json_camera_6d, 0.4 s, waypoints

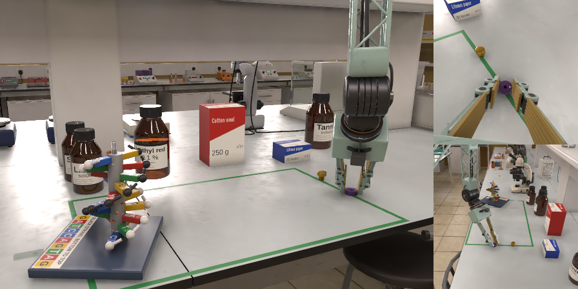R 371 109 1079, 18 62 76, 96 8 -29, 33. Base. Camera 1296, 1 -97 -24
{"arm": {"position": [0.371, 0.109, 1.079], "rotation": [0.237, -0.777, 0.583, 0.955, 0.076, -0.286], "gripper": 0.033}, "base": [0.000, 0.000, 0.000]}

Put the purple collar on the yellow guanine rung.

{"arm": {"position": [0.366, 0.096, 1.074], "rotation": [0.225, -0.775, 0.590, 0.962, 0.082, -0.259], "gripper": 0.023}, "base": [0.000, 0.000, 0.000]}
